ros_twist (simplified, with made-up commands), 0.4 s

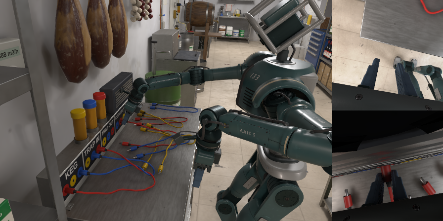R 670 -79 64, 40 1 -92, 0 -100 -1, 16. L 283 378 143, 14 0 -99, 1 -100 0, 32. Base. Camera 273 1003 647, 16 -90 -42, -98 -19 3

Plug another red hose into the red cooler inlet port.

right_twist: {linear: {x: -0.026, y: -0.002, z: 0.004}, angular: {x: -0.02, y: 0.03, z: 0.00}}
right_gripper: {position: 0.000}
left_twist: {linear: {x: 0.000, y: 0.000, z: 0.000}, angular: {x: 0.00, y: 0.00, z: 0.00}}
left_gripper: {position: 0.032}
cmd_vel: {linear: {x: 0.001, y: 0.000}, angular: {z: 0.002}}
